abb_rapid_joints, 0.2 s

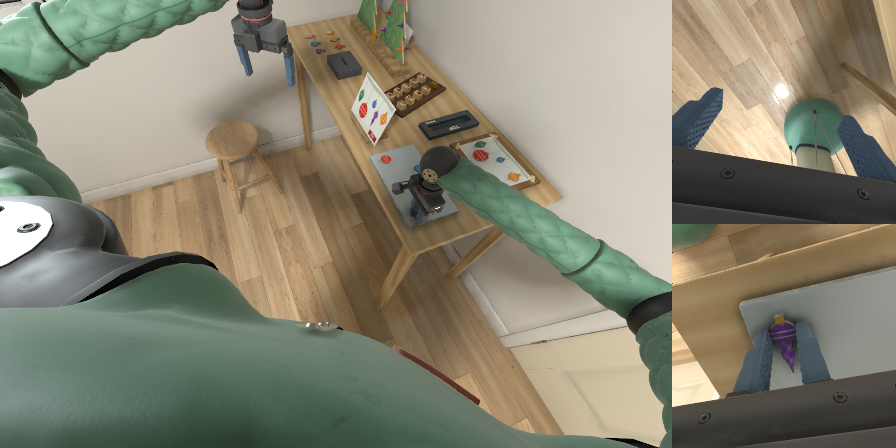R joints 47 32 -72 112 54 -96 -60, 616 -30 26, 0 0 -100, 74 67 0, 23. L joints 65 69 -61 115 84 -98 43, 676 433 308, 0 0 -100, 0 -100 0, 110. Torso joints 799. Base. Head 22 60. Camera 125 29 721, 46 19 -87, 38 -93 0
T_ROB_R: MoveAbsJ [46.8,31.9,-72.3,111.8,53.5,-95.7,-59.8], vmax, fine, tool0;
T_ROB_R: g_MoveTo 23.5;
T_ROB_L: MoveAbsJ [65.4,69.5,-61.3,114.7,84.3,-98.2,42.7], vmax, fine, tool0;
T_ROB_L: g_MoveTo 110.0;
Set_torso [798.9];
Set_base [0.0,0.0,0.0];
Set_head [22.1,59.9];

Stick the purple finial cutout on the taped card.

T_ROB_R: MoveAbsJ [46.8,31.9,-72.3,111.7,53.6,-95.7,-59.8], vmax, fine, tool0;
T_ROB_R: g_MoveTo 19.3;
Set_head [22.0,59.9];
